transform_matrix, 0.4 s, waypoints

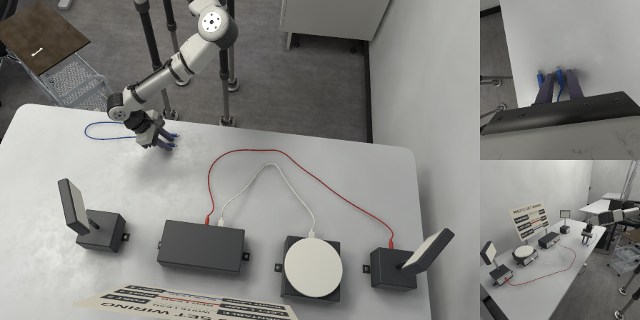R 686 69 20, -2 52 -86, 100 3 0, 26. Base. Camera 1255 370 1089, -45 -5 -89, -13 99 1
matrix: -0.024 1.000 -0.020 0.686 0.856 0.031 0.517 0.069 0.517 -0.005 -0.856 0.020; gripper: 0.026
base: 0.000 0.000 0.000

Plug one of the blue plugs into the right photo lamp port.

matrix: -0.030 0.999 -0.021 0.686 0.856 0.036 0.515 0.068 0.516 -0.003 -0.857 0.014
